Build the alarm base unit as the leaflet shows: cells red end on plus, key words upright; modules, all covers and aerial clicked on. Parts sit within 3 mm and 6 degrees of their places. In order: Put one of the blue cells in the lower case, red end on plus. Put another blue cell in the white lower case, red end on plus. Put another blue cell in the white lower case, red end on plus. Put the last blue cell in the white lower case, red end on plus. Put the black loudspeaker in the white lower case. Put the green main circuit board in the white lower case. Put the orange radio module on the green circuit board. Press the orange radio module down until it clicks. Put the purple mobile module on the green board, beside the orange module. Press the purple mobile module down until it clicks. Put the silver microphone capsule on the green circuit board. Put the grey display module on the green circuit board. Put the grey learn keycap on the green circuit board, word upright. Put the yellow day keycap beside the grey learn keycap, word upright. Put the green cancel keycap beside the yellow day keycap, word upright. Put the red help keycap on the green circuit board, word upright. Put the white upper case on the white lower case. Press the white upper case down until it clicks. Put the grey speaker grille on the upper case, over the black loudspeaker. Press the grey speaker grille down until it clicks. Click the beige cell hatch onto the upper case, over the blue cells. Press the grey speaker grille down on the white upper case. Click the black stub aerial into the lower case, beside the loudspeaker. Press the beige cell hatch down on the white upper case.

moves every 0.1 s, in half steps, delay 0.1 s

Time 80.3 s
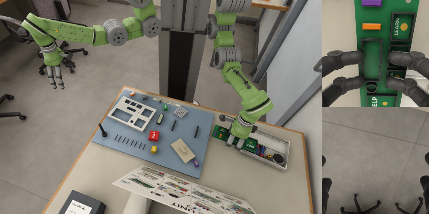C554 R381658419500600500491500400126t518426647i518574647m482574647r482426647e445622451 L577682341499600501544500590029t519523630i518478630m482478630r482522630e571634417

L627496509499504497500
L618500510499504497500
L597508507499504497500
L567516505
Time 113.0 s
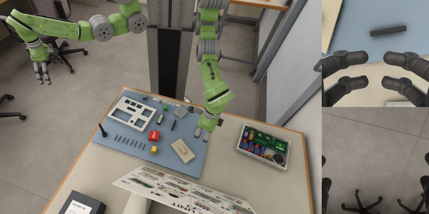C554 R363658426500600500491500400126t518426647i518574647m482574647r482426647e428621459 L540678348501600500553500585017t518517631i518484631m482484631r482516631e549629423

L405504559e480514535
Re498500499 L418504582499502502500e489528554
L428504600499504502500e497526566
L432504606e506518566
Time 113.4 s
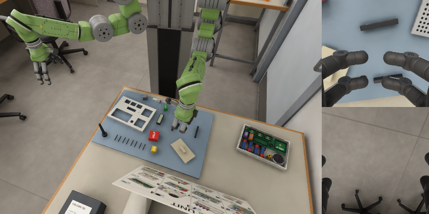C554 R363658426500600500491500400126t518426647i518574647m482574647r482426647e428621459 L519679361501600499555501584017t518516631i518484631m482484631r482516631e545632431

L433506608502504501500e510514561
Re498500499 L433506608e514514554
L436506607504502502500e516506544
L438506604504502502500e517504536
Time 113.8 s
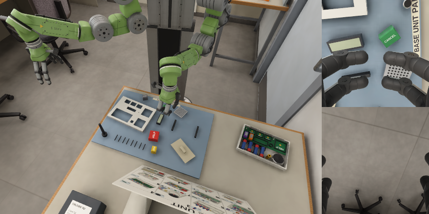C554 R363658426500600500491500400126t518426647i518574647m482574647r482426647e428621459 L504680385501600498557501582017t518516631i518484631m482484631r482516631e547636445

Re500500500 L446510590504504502500e514512523
L458512571
L476512544
L490512522
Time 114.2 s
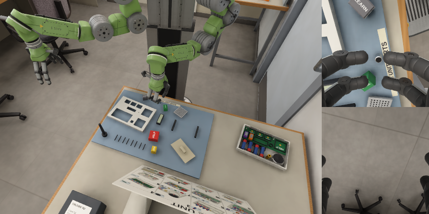C554 R363658426500600500491500400126t518426647i518574647m482574647r482426647e428621459 L493682402500600499558500581017t518516631i518484631m482484631r482516631e550637451

L497506507
hold
hold
hold
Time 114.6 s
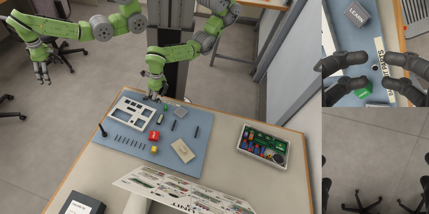C554 R363658426500600500491500400126t518426647i518574647m482574647r482426647e428621459 L492683404500600500558500581017t518516631i518484631m482484631r482516631e550638451

L501506503
L501516503
L503524503
L503530503t500498500i500502500m500502500r500498500
L502526501t500497499i500503498m500504498r500497498
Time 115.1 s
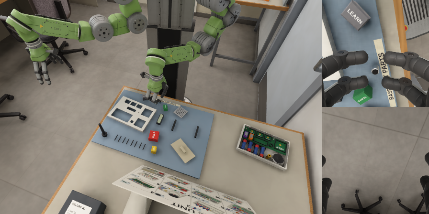C554 R363658426500600500491500400126t518426647i518574647m482574647r482426647e428621459 L492686404500600501558500581017t518516631i518484631m482484631r482516631e551639452

L502516501t500498500i500502500m500502500r500498500
L502506501t500499499i500502499m500503499r500498499
Lt500500501i500500501m500499501r500500501
hold
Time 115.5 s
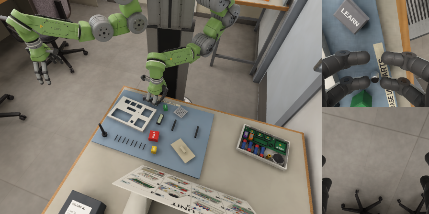C554 R363658426500600500491500400126t518426647i518574647m482574647r482426647e428621459 L492691404500600501558500581012t518514630i518486630m482486630r482514630e551641452

Lt500498501i500502501m500502501r500498501
Lt500495500i500505500m500505500r500495500
Lt500495500i500505500r500495500
Lt500496500i500505500r500498500
Lt500496500i500505500m500500499r500500499
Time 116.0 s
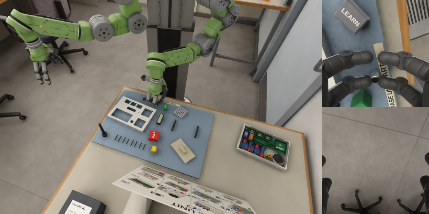C554 R363658426500600500491500400126t518426647i518574647m482574647r482426647e428621459 L492690404500600500558500581003t518509631i518490631m482488631r482512631e551641452

Lt500496500i500505500r500500499
Lt500501500i500501500m500502499r500498499
Lt500500498i500503498m500506498r500495498
Lm500505498
Lt500497498i500504497m500506497r500494497
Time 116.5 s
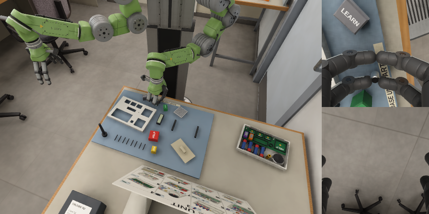C554 R363658426500600500491500400126t518426647i518574647m482574647r482426647e428621459 L492690404500600500558500581000t518508631i518493631m482489631r482512631e551641452

Lt500499499i500501498m500504498r500496498
Li500501499
L502492501
L504482502
L506466496
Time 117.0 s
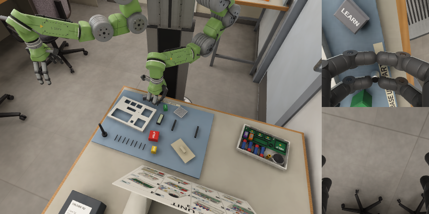C554 R363658426500600500491500400126t518426647i518574647m482574647r482426647e428621459 L492690404500600500558500581000t518507630i518494629m482489631r482512631e551641452

L512456488
L528460466500502500500
L544468445
L558482421500502500500
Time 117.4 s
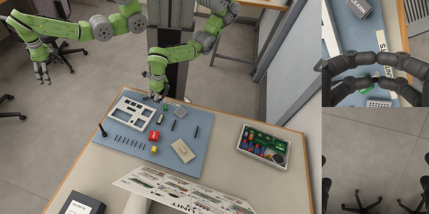C554 R363658426500600500491500400126t518426647i518574647m482574647r482426647e428621459 L495682400500600500559500581000t518507630i518494630m482489631r482512631e550637451

L569492406498504499500
L576498400498504499500
L579500399498504499500e486510448
L580500397e488510438
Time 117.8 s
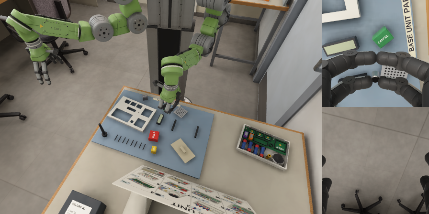C554 R363658426500600500491500400126t518426647i518574647m482574647r482426647e428621459 L509680381499600501561500580000t518507630i518494630m482489631r482512631e547637445

Re498500499 L577498398498504499500e494508430
L579498399
L580500402496504498500
L587500416496504498500
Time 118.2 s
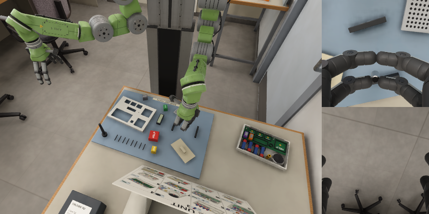C554 R363658426500600500491500400126t518426647i518574647m482574647r482426647e428621459 L526680359499600502563500578000t518507630i518494630m482489631r482512631e546638430

L595498432496504498500
L608498457
L619498477498504499500
Re498498499 L625500493498504499500e539512486
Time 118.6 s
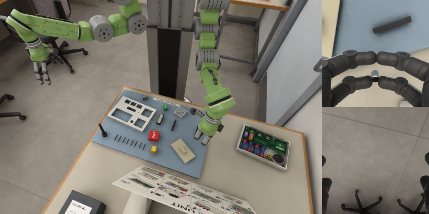C554 R363658426500600500491500400126t518426647i518574647m482574647r482426647e428621459 L546680343499600501565500576000t518507630i518494630m482489631r482512631e550637418

L627500499
L627500499499504497500
L627500499499504497500
L629500499498504499500
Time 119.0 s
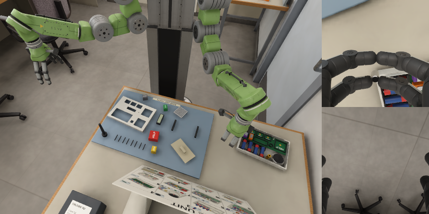C554 R363658426500600500491500400126t518426647i518574647m482574647r482426647e428621459 L574680342499600501567500574000t518507630i518494630m482489631r482512631e560638414

L629500499
L620502500499502497500
L605508500499504497500
L581516500e538506484
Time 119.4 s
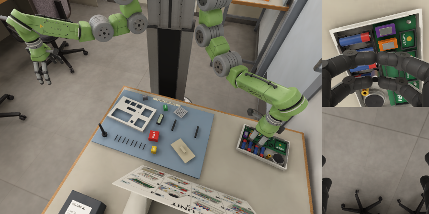C554 R363658426500600500491500400126t518426647i518574647m482574647r482426647e428621459 L601680341499600500568501573000t518507630i518494630m482489631r482511631e571636410

Re498502499 L552520501e524512489
L524518500
L506514501
hold
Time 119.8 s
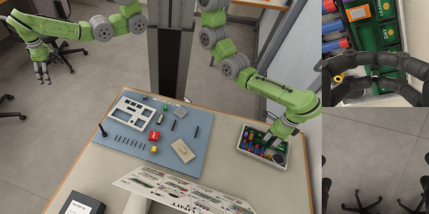C554 R363657426500600500491500400126t518426647i518574647m482574647r482426647e428621459 L613684341499600500569501572000t518507630i518494630m482489631r482512631e577637407

L499502502
hold
hold
L499500502499500497500
